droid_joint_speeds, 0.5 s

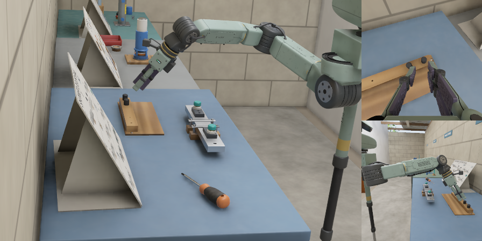R joints 73 103 -81 100 -104 74 54, 827 -231 91, 55 -22 -80, -37 -93 0, 28. Torso joints 583. Base. Camera 1055 1682 681, -18 -92 -35, -98 17 7

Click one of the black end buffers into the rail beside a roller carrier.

[0.01, -0.03, -0.04, -0.01, -0.06, -0.05, -0.01, 0.76, 0.000, 0.000, 0.000, 0.000]
